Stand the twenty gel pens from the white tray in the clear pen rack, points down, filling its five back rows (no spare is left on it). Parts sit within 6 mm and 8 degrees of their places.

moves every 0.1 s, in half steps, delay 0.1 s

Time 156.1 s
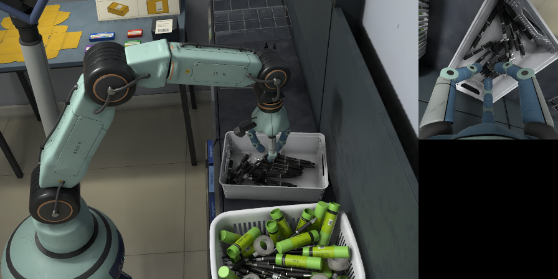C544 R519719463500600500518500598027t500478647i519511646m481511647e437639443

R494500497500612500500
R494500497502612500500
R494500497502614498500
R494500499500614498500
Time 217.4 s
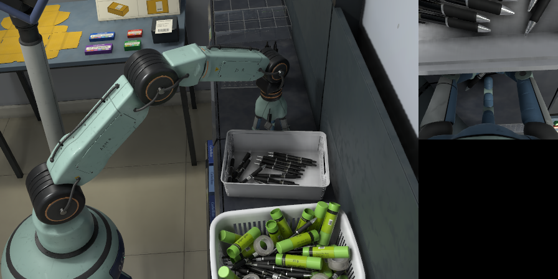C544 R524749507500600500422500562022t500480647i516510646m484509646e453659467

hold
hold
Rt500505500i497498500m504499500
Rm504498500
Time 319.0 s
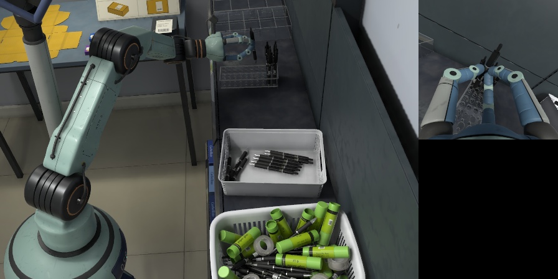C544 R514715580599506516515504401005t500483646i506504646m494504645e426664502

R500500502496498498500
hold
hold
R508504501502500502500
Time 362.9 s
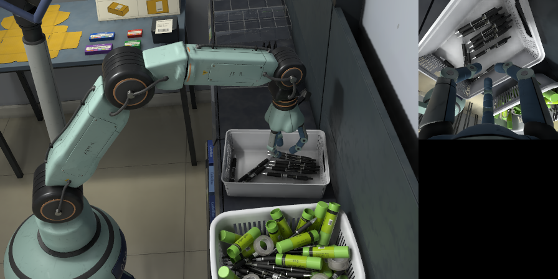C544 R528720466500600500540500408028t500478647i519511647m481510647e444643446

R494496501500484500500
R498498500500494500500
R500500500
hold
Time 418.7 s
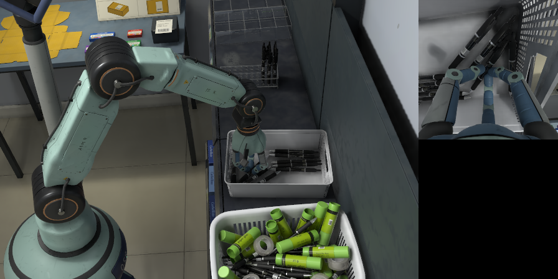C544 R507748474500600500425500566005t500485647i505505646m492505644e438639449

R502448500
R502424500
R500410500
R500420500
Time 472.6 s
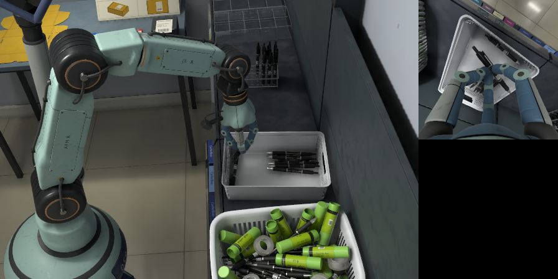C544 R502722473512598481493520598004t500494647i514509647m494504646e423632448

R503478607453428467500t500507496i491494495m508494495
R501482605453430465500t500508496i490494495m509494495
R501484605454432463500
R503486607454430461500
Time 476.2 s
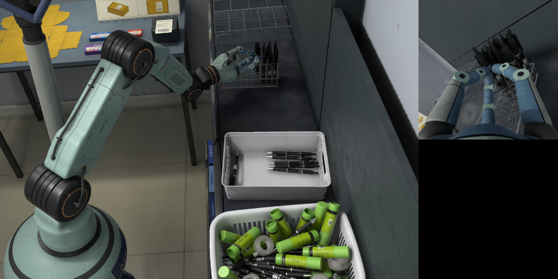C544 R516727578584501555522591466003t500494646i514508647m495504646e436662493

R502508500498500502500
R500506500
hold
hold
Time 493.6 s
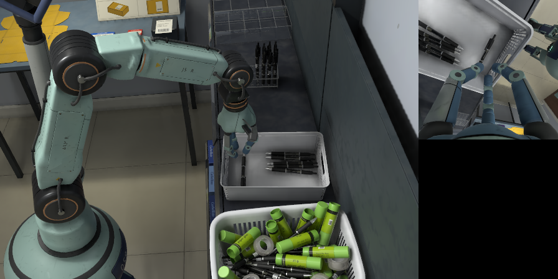C544 R499724471500600500401500512059t500462654i532519654m468519655e423631443

Rt500472494i530517492
Rt500485495m484509494
hold
hold
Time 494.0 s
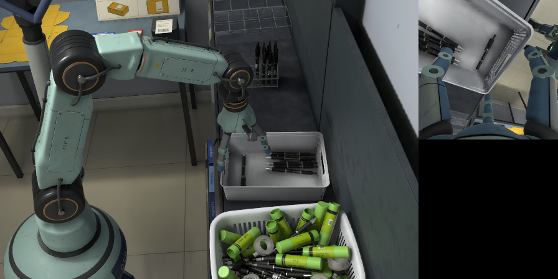C544 R499724471500600500401500512142t500421648i569540647m431540648e423631443

Rt500507501i493496500m506497500
Rt500516500i490494500m510494500
R500502500t500513500i490494500m510495500
R500502502500500502500t500508499i491495499m509495499
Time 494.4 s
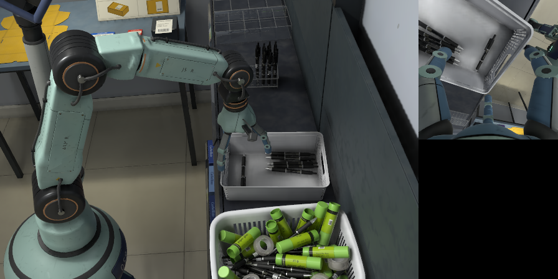C544 R499724471500600500401500512127t500430648i562536647m437536647e423631443

R502502502t500504499i490494499m509495499
R502502502t500504500i490494500m510495500
Rt500505500i489494500m510494500
R500502502500498502500t500506500i489494500m511494500
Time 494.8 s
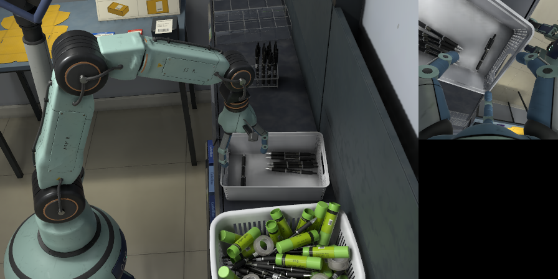C544 R500725471499600500401499512106t500436647i551529646m448530647e424631444

Rt500508500i489494500m510494500
R502504502t500508500i489494497m510494499
R500504502500500502500t500509500i490494493m510494494
Rt500509500i489494489m510494491
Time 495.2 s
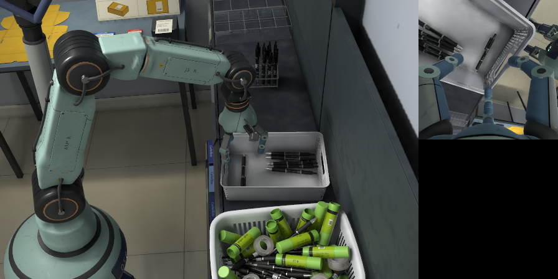C544 R500725471498600500401498511081t500445647i538522645m460523646e425632444

R500502500502500502500t500509500i489494489m512493488
R502502502t500511495i490494493m510494491
R502502502500500502500t500512491i491494497m510494495
R500502502t500512488i492495499m509495498
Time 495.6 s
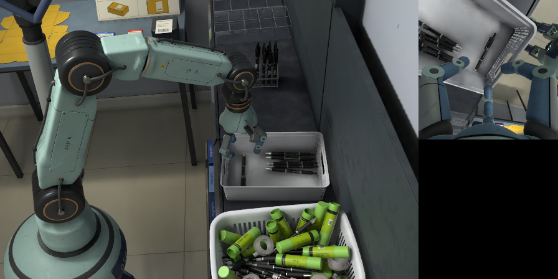C544 R500725472496600501401496511052t500458644i525515634m474515634e426632444

R500502502t500512490m505497499
R500502502500498502500t500510494i495497499m505497499
Rt500507498m504498500
R502502500t500505499
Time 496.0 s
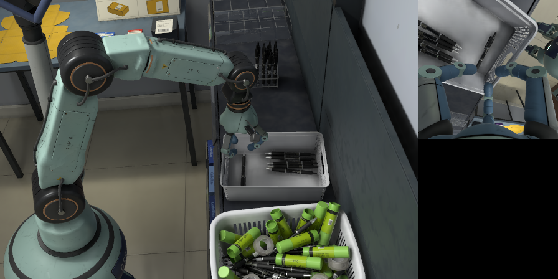C544 R500726472495600500401495510031t500472633i518510633m481511633e427633445

R502502502t500505500
R500502502502500502500t500507500
R500502502t500503499i498499499m502498498
R502504500500500502500t500503500i500500501m500499500
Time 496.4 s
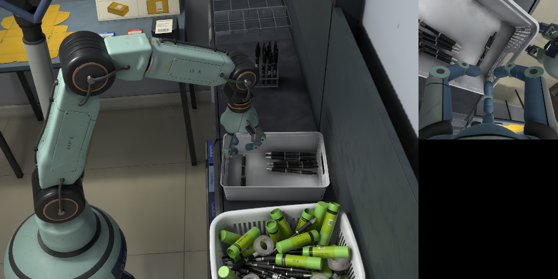C544 R500726472494600501401494510024t500479633i517510632m483510633e427633445

Rt500501499i497498499m503498499
R500502502t500501501i501500501m499501501
R500502502500500502500t500501500
R500504502
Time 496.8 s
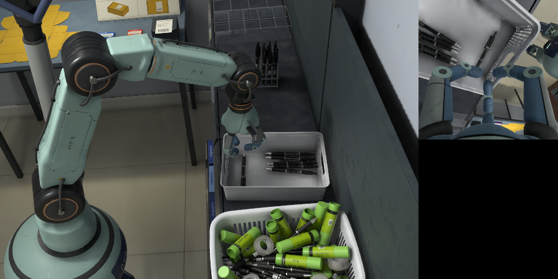C544 R500727473493600500401493510021t500480633i516509632m485509632e428634445

Ri501501500
R500502502500498502500
hold
R502502502
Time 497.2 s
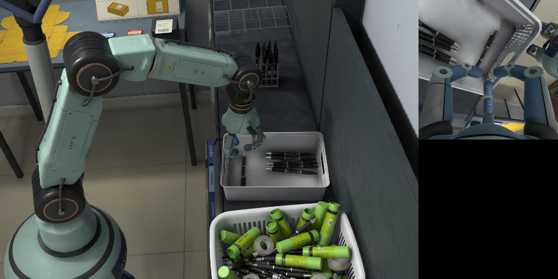C544 R500727473492600500401492509022t500481632i517509633m483510633e429634445

hold
R500502502502500502500
R500502502
R502502500500500502500
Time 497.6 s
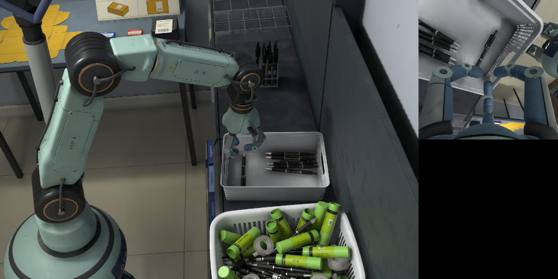C544 R500728473491600501401491509022t500481632i517510633m483510633e430634446

R502502500
R500504502
hold
R500502500
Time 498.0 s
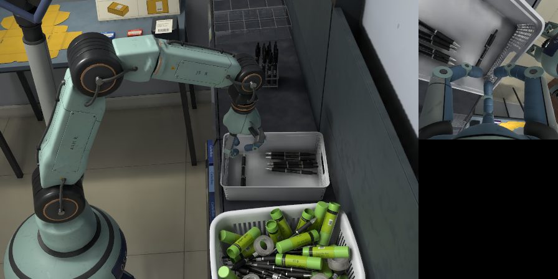C544 R500728474490600501401490509022t500481632i517510633m483510633e430635446

R500508500
R500518500
R500534500
R500546500
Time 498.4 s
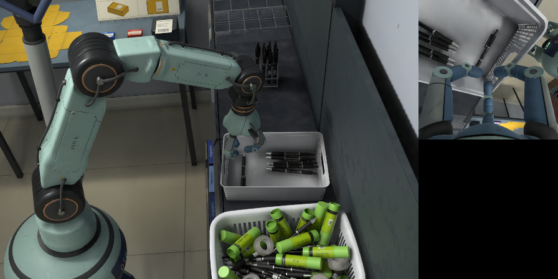C544 R500731474490600501401490509022t500481632i517510633m483510633e432635446

R500554500
R500560500
R500556500500498500500
R500548500
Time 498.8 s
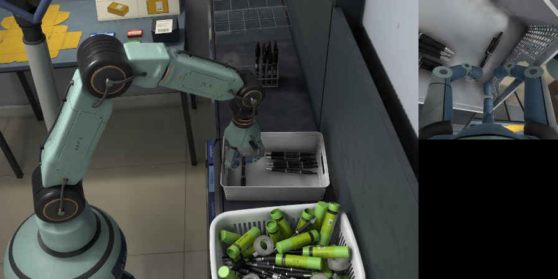C544 R500743474490599501401490509022t500481632i517510633m483510633e437638448

R501536494500500496500
R499526488501500492500
R500518484499500488500
R500512484499500486500
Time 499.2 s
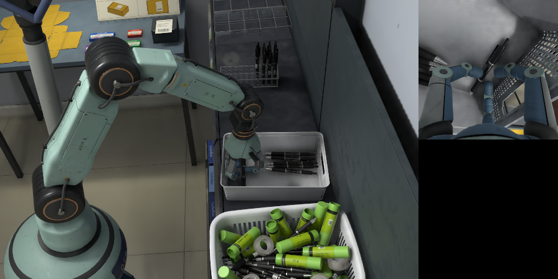C544 R500751472494600501401494508022t500481632i517510633m483510633e437639448

R501508490499500490500
R501504494
R500504498500500498500
hold
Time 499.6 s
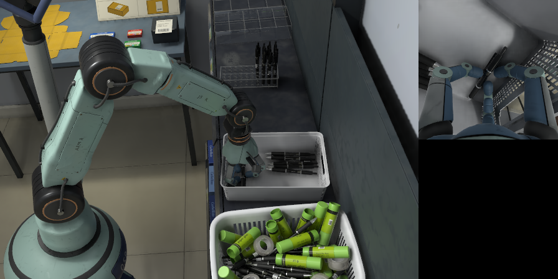C544 R501752470500600500400500508022t500481632i517510632m483510632e435637447

hold
Rt500505500i496498500m504498500
hold
hold
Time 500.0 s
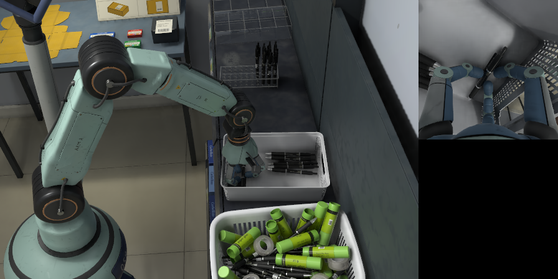C544 R501752470500600500400500509017t500484632i514509632m486509632e435637447

Rt500498500i496498500m504498500
Rt500498500i496497500m504497500
R500504500
Ri496497500m504497500
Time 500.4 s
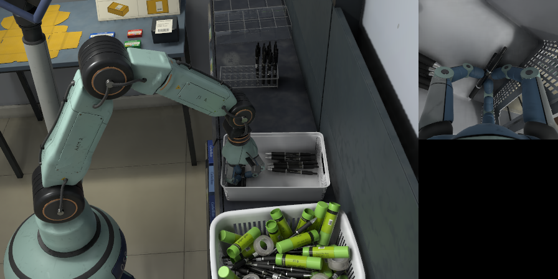C544 R501752470500600500400500508012t500482632i511507632m489507632e435637447

Ri496497500m504497500
hold
Ri496497500m504497500
Ri496497500m504497500
Ri496497500m504497500
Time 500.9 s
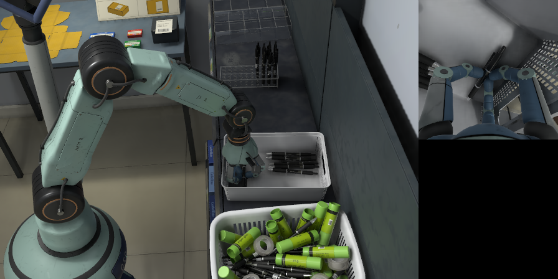C544 R501752470500600500400500509007t500481633i507504633m493504633e435637447

Rt500503499i498499498m502499498
Rt500506497i495497495m505497495
Rt500508496i492495493m508495493
Rt500508496i492495493m508495493
Ri491495493m509494493
hold
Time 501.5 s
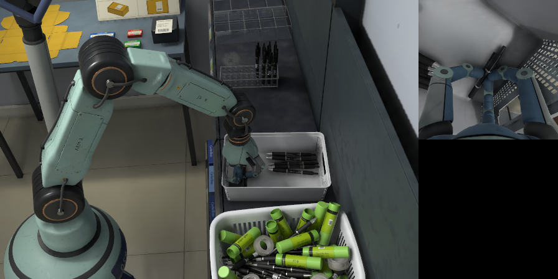C544 R501752470500600500400500509006t500483632i507504632m493505632e435637447

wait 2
R500502500
R500498500
R500490500
R500472500
R500452502
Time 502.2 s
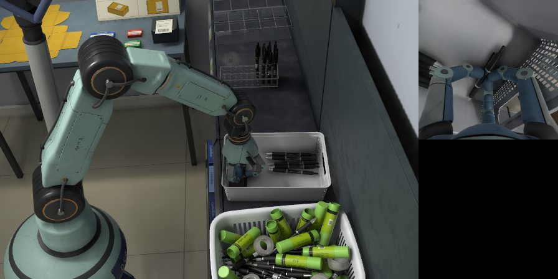C544 R501749470500600500400500509006t500483632i507504632m493505632e434637446

R500430502
R500420500
R500416498
R500424500
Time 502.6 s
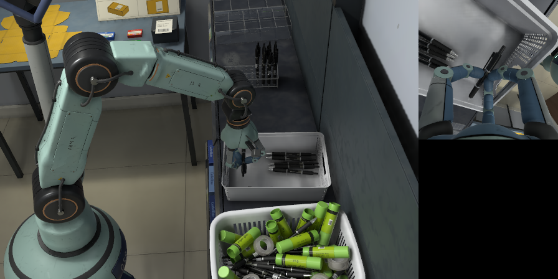C544 R501733470500600500400500508006t500483632i507504632m493505632e427633444

R500444500
R500464500
R500484500
hold
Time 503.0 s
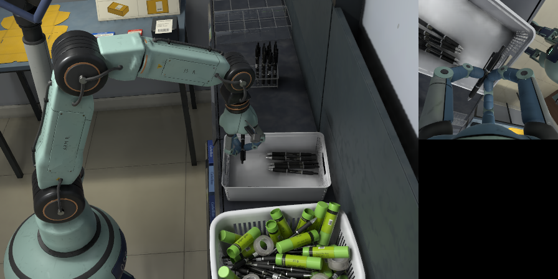C544 R501724470500600500400500508006t500483632i507504632m493505632e424631443

hold
hold
R501498510492494497500
R503496526485484492500
R503496549473470485500
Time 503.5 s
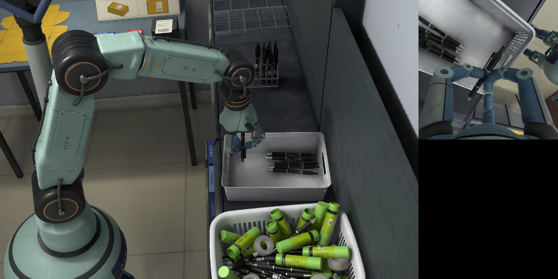C544 R501723472503600495400503503006t500483632i507504632m493505632e424632445

R505494567464458478500
R507490587455448471500
R510486600451440465500
R511486608452438457500
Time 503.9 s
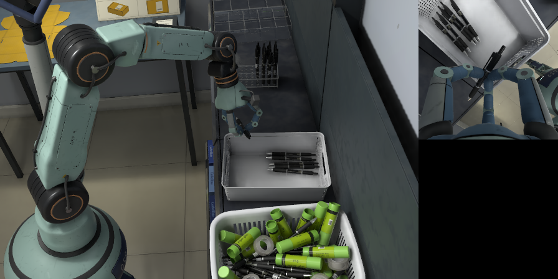C544 R504721489529591469409517463006t500483632i507504632m493505632e424633455

R509486606455440453500
R509488606457440451500
R511490608459440449500
R512492610463440450500
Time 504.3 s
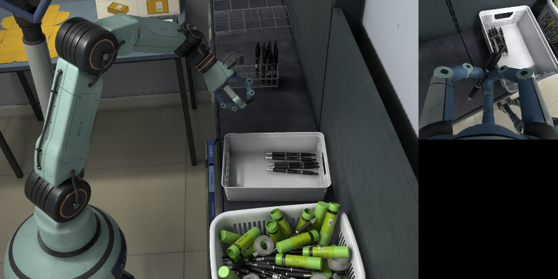C544 R507717512572561466443524422006t500483632i507504632m493505632e422637469

R512494610467438450500
R514494612473436449500
R516496614479436450500
R516500618483434452500
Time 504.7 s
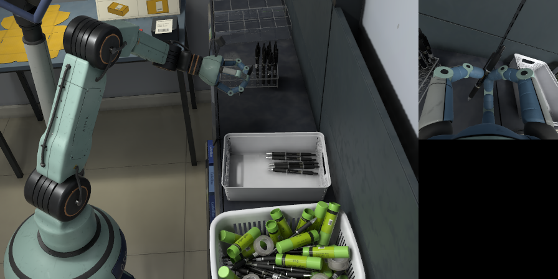C544 R511715537597524497493517402006t500483632i507504632m493505632e423643480

R515504620487434456500
R513508608492438463500
R511510590495448471500
R508510561496462479500
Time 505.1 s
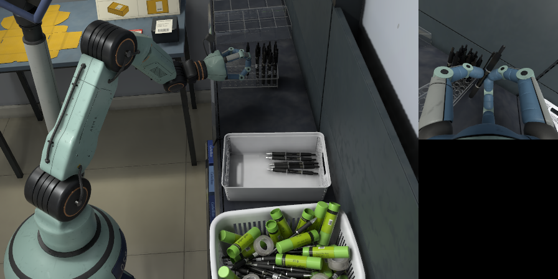C544 R513715563592498538538505408006t500483632i507504632m493505632e430652487

R506508535498476486500
R506502515499488494500
R506500503500496498500
hold
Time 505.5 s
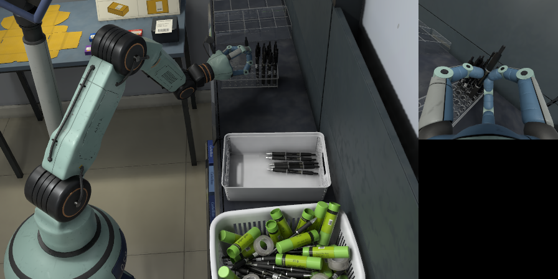C544 R514715569587493548549501413006t500483632i507504632m493505632e433654488

R502500498500498500500
R500500498
hold
R502500500
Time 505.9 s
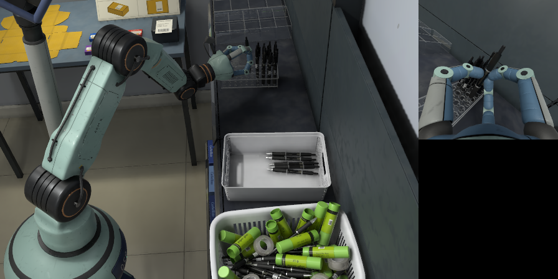C544 R514715568587493549550501413006t500483632i507504632m493505632e433654488

R508502505
R513506507500502498500
R521512512502502496500
R526516517502500496500
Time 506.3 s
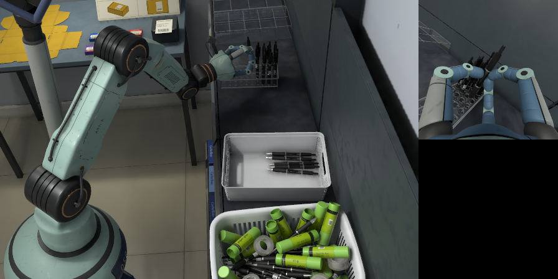C544 R517717570587491548549501413006t500483632i507504632m493505632e434657490

R521522512502500496500
R513526507
R506528503
R504526502498500502500
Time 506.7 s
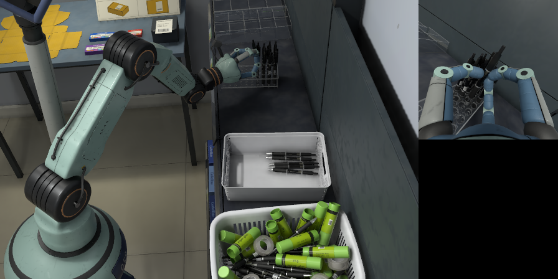C544 R520722572587489548549501413006t500483632i507504632m493505632e438663493

R504524502497500506500
R504520502495500508500
R504516502495500508500
R504516502495500508500
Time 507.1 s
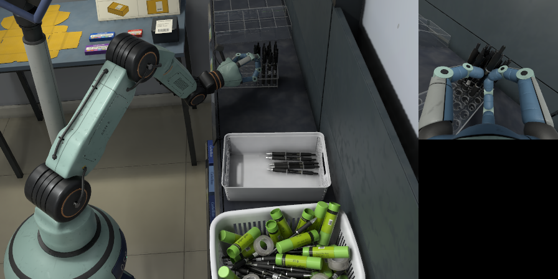C544 R521726573587495549549501413006t500483632i507504632m493505632e438664494

R502514500
R500510500
R500504500
hold
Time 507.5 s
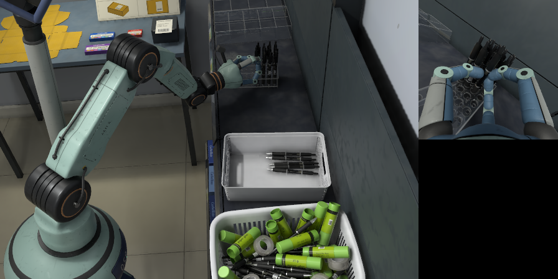C544 R521729573587497549549501413006t500483632i507504632m493505632e438665494

hold
Ri493496494m507495494
Rt500503498i500500498m500499498
Rt500498500i508504500m492504500
Rt500497500i511506501m489505501
Rt500497500i512506501m488506501
Ri507504501m493504501
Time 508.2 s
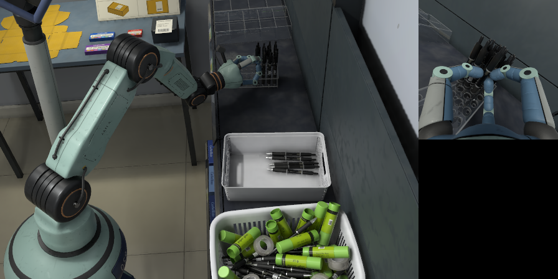C544 R521729573587497549549501413018t500481632i514508632m486508632e438665494

Ri502501500m497501500
Rm499500500
R498502500
R494502497
R487498491
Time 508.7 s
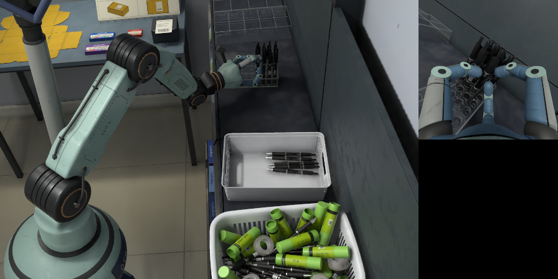C544 R521729572587497549549501413025t500479632i518510632m482511632e438664494

R476494481500504502500m499499501
R473490467502512504500
R481488448501526506500m501500500
R495484429503542510500m501500500
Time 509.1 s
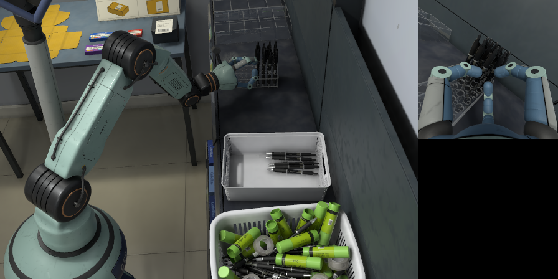C544 R516727567590499543543502410026t500479632i518510632m481510633e434659492

R510482411504556515500
R519484399508566521500
R523486396511572527500
R523490398517572532500
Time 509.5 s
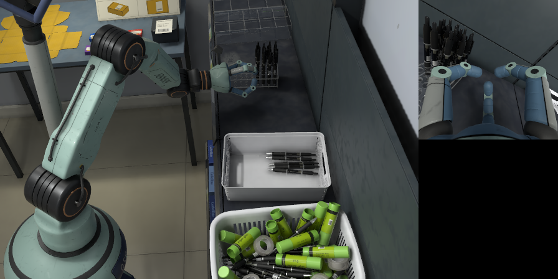C544 R519724546599510503502510400025t500479632i518510632m482510633e430655490

R523490400522572537500
R524488402528570539500
R524490404532568542500
R524490406538562542500
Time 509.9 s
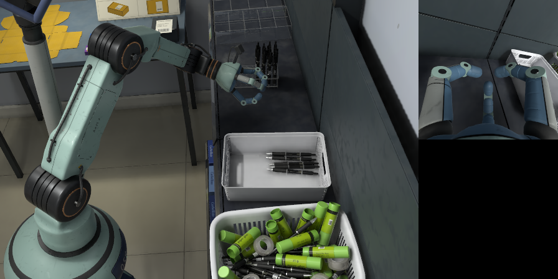C544 R522723523582540460449520416025t500479632i518510632m482510633e433652485

R524490406544560543500
R524490406548556543500
R524490404552552544500
R522492404554548540500
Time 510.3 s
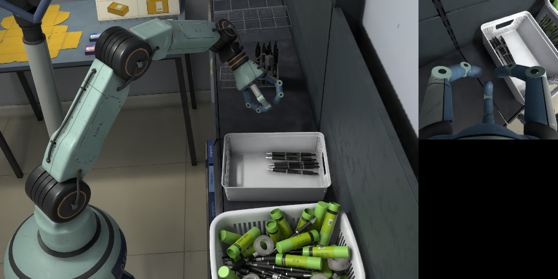C544 R526723502543576452414519453025t500479632i518510632m482510633e440650473

R522492404556548538500
R521490412557542534500
R520488422554534526500
R516488439542526519500
